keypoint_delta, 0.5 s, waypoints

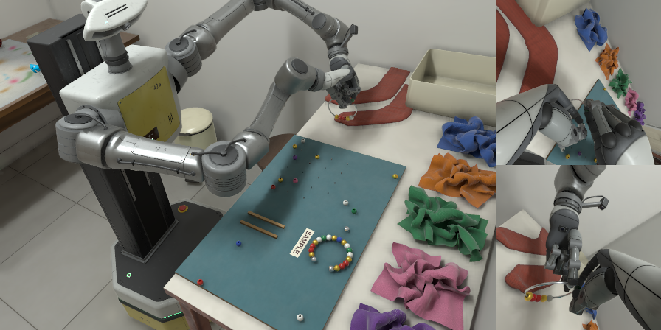R 245 655 1019, 51 86 -8, 74 -40 54, 0, tips 18 41 122, 19 64 123, 7 49 68, -11 46 60. L 212 647 1043, -44 17 -88, -59 -80 14, 1, tips 17 -39 134, 17 -63 135, 7 -49 68, -11 -47 60. Camera 786, -7 65 76, 99 11 0

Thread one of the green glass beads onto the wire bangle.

R506511498t500507497i501493497m500500500r500500500 L500500500502504499497497501t507485495i503517493m500500500r500500500
